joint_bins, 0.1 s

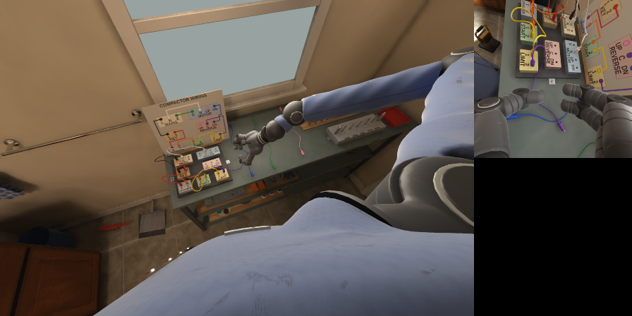R joints 77 65 -113 129 -27 -22 135, 573 -196 994, 30 47 -83, 95 -11 29, 28, tips 0 -26 159, 15 25 160, -15 24 160. Torso joints 933. Base. Head -19 58. Camera 119 -32 1734, 49 -17 -85, -33 -94 0

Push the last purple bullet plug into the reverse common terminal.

139 115 122 121 104 130 128 46 128 128 128 128 128 128 128 128 128 128 128 128 128 128 128
